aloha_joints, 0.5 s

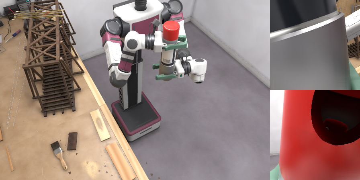R joints 61 29 130 64 -73 -158, 484 -50 630, 50 86 2, 86 -50 -1, 20. L joints 58 -6 60 -87 90 -66, 444 -133 449, -35 -94 -2, -94 35 -1, 55. Torso joints 930. Camera 989 -559 1216, -52 29 -80, 49 87 0
[1.016, -0.100, 1.041, -1.516, 1.562, -1.158, 0.55, 1.070, 0.499, 2.261, 1.119, -1.281, -2.752, 0.20, 0.930]

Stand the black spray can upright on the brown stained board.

[0.983, -0.112, 1.037, -1.509, 1.559, -1.188, 0.45, 1.114, 0.520, 2.239, 1.153, -1.317, -2.735, 0.12, 0.930]
